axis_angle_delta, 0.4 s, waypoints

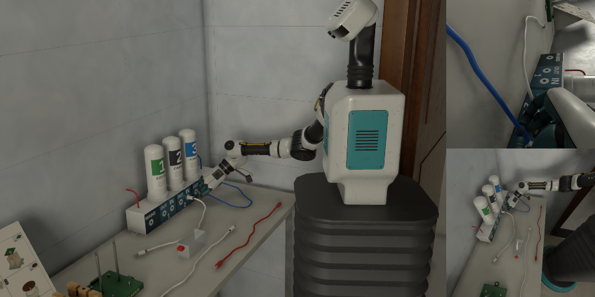R 500 -532 850, 59 -27 -76, 42 91 0, 3, tips 18 34 106, 19 59 108, 6 45 63, -10 43 56, -22 42 51. Base. Camera 225 1166 1646, 10 -94 -33, -99 -9 -4

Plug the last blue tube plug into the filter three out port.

position: 0.9 -0.4 -0.1; rotation: 0.44 0.88 -0.19 1.8; gripper: 0.0; thumb: 0.0 0.5 -0.2; index: 0.1 -0.7 -0.4; middle: 0.0 0.0 0.0; ring: 0.0 0.0 0.0; little: 0.0 0.0 0.0
base: 0.0 0.0 0.0
